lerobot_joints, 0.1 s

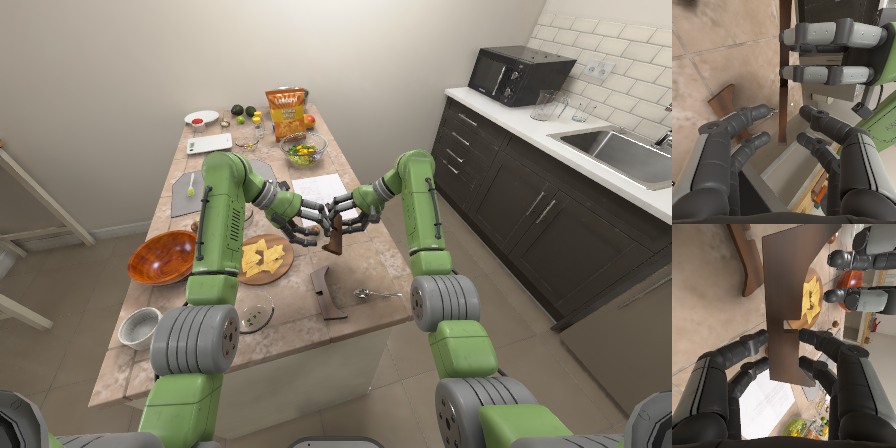R joints -1 29 46 39 98 -135 -22, 629 -7 144, 0 71 -71, -1 71 71, 29, tips 18 -22 145, 18 23 145, -18 24 146, -18 -24 146. L joints 3 5 87 25 104 -143 163, 554 45 183, 0 -70 -71, 0 -71 70, 32, tips 18 24 147, 18 -24 146, -18 -24 146, -18 24 146. Torso joints 709. Base. Head 0 45. Camera 116 0 649, 71 0 -71, 0 -100 0
{"right_j1.pos": -1.4, "right_j2.pos": 29.1, "right_j3.pos": 46.2, "right_j4.pos": 39.3, "right_j5.pos": 97.6, "right_j6.pos": -134.8, "right_j7.pos": -21.5, "right_grip.pos": 23, "right_thumb_x.pos": 18.5, "right_thumb_y.pos": -22.5, "right_thumb_z.pos": 145.2, "right_index_x.pos": 18.4, "right_index_y.pos": 22.7, "right_index_z.pos": 145.5, "right_middle_x.pos": -18.4, "right_middle_y.pos": 23.5, "right_middle_z.pos": 145.7, "right_ring_x.pos": -18.4, "right_ring_y.pos": -23.8, "right_ring_z.pos": 145.6, "left_j1.pos": 2.9, "left_j2.pos": 4.6, "left_j3.pos": 87.0, "left_j4.pos": 25.1, "left_j5.pos": 104.4, "left_j6.pos": -142.5, "left_j7.pos": 163.3, "left_grip.pos": 25, "left_thumb_x.pos": 18.4, "left_thumb_y.pos": 24.2, "left_thumb_z.pos": 146.6, "left_index_x.pos": 18.4, "left_index_y.pos": -23.9, "left_index_z.pos": 146.5, "left_middle_x.pos": -18.4, "left_middle_y.pos": -23.9, "left_middle_z.pos": 146.5, "left_ring_x.pos": -18.4, "left_ring_y.pos": 23.9, "left_ring_z.pos": 146.4, "t1.pos": 709.4, "forward.pos": 0.0, "left.pos": 0.0, "turn_left.pos": 0.0, "pan.pos": 0.0, "tilt.pos": 44.7}

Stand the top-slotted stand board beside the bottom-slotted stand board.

{"right_j1.pos": -1.4, "right_j2.pos": 29.2, "right_j3.pos": 46.1, "right_j4.pos": 39.2, "right_j5.pos": 97.6, "right_j6.pos": -134.8, "right_j7.pos": -21.5, "right_grip.pos": 11, "right_thumb_x.pos": 18.4, "right_thumb_y.pos": 5.3, "right_thumb_z.pos": 131.9, "right_index_x.pos": 18.4, "right_index_y.pos": -16.6, "right_index_z.pos": 123.9, "right_middle_x.pos": -18.4, "right_middle_y.pos": -17.4, "right_middle_z.pos": 123.7, "right_ring_x.pos": -18.4, "right_ring_y.pos": 16.6, "right_ring_z.pos": 124.1, "left_j1.pos": 2.3, "left_j2.pos": 5.4, "left_j3.pos": 86.1, "left_j4.pos": 24.6, "left_j5.pos": 104.1, "left_j6.pos": -142.2, "left_j7.pos": 163.1, "left_grip.pos": 25, "left_thumb_x.pos": 18.4, "left_thumb_y.pos": 24.4, "left_thumb_z.pos": 146.6, "left_index_x.pos": 18.4, "left_index_y.pos": -23.9, "left_index_z.pos": 147.1, "left_middle_x.pos": -18.4, "left_middle_y.pos": -23.9, "left_middle_z.pos": 147.1, "left_ring_x.pos": -18.4, "left_ring_y.pos": 23.9, "left_ring_z.pos": 147.1, "t1.pos": 709.4, "forward.pos": 0.0, "left.pos": 0.0, "turn_left.pos": 0.0, "pan.pos": 0.0, "tilt.pos": 44.7}
